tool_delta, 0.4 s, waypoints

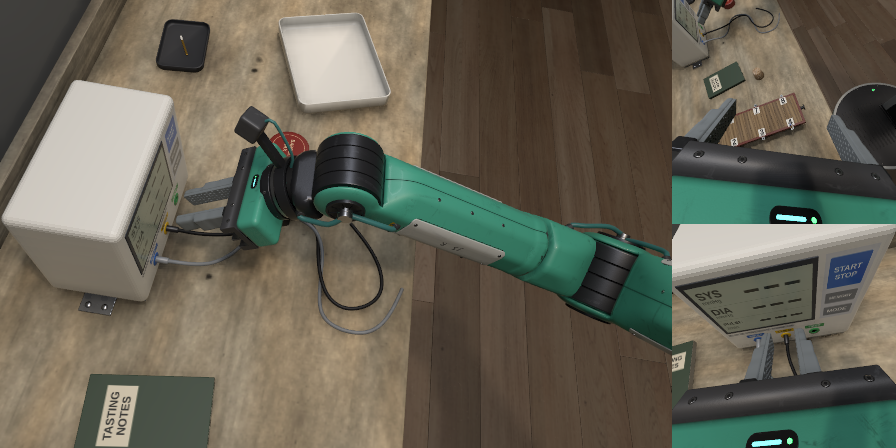R -110 582 358, -83 55 10, 13 1 99, 26. L -3 431 -181, 21 66 72, 80 31 -52, 110. Camera 671, 9 85 51, 99 -11 0

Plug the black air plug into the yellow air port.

R538500432500500500534 L500500500500500500500
